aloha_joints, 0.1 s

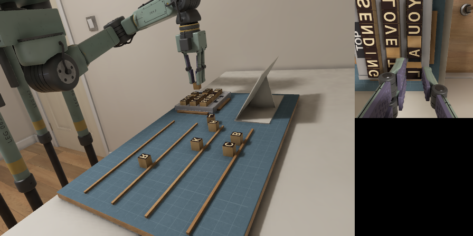R joints -92 101 76 113 -106 -98 77, 584 240 94, 0 -1 -100, -98 18 0, 21. Torso joints 582. Base. Camera 844 -506 295, -40 83 -39, 92 36 -16
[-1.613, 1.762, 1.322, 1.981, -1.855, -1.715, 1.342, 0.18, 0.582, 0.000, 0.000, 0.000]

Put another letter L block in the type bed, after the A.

[-1.615, 1.746, 1.344, 2.004, -1.823, -1.702, 1.329, 0.11, 0.582, 0.000, 0.000, 0.000]
